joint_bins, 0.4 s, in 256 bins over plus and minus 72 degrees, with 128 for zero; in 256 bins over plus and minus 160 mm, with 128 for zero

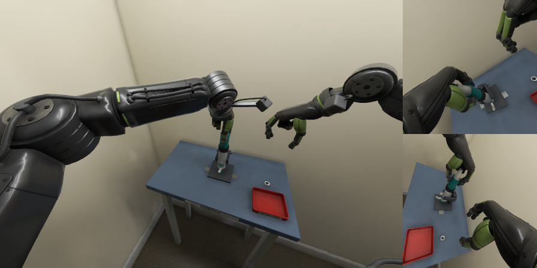R joints 7 101 18 115 108 -71 5, 390 -355 221, 0 0 -100, 91 41 0, 56, tips 15 12 124, 24 82 125, 6 82 125, -10 40 66, -22 39 60. L joints 111 -7 -89 75 81 -71 57, 470 -196 199, -1 -1 -100, -86 50 0, 24, tips 16 -28 124, 23 -66 125, 7 -67 125, -10 -40 63, -21 -39 57. Torso joints 298. Base. Camera 107 -24 485, 80 -19 -57, -23 -97 0

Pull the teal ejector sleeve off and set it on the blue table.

128 128 128 128 128 128 128 147 128 128 128 128 128 128 128 128 128 128 128 128 128 128 128 129 128 130 127 129 126 127 22 129 122 124 127 132 126 128 132 126 128 128 125 128 128 126 128 128 128 128
